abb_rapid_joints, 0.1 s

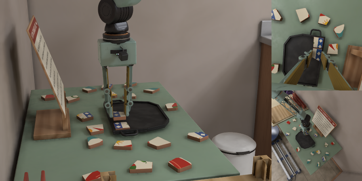R joints -8 49 86 0 45 38, 907 121 63, 0 0 -100, 50 87 0, 41. Torso joints 83. Base. Camera -115 917 539, 72 -62 -30, -65 -76 -1
MoveAbsJ [-7.9,49.2,85.6,0.0,45.4,37.6], vmax, fine, tool0;
g_MoveTo 41.1;
Set_torso [82.7];
Set_base [0.0,0.0,0.0];

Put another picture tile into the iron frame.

MoveAbsJ [-7.9,49.4,85.5,0.0,45.3,37.6], vmax, fine, tool0;
g_MoveTo 36.5;
Set_base [0.1,-0.1,0.0];
